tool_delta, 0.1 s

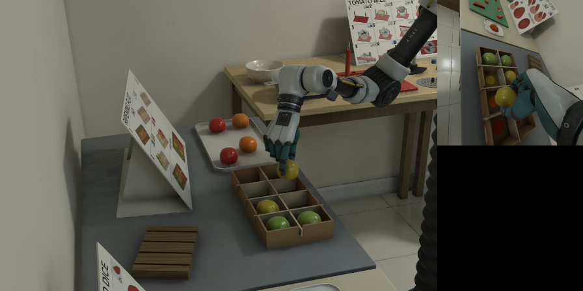R 143 650 1275, 1 100 0, -43 0 -90, 29, tips 15 16 124, 15 75 125, 6 45 63, -10 42 56, -22 42 51. Base. Camera 749, -2 42 91, 100 5 0

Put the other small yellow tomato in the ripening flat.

R530541500499499508485t501511498i501489498m500500500r500500501l501500500 B500500500
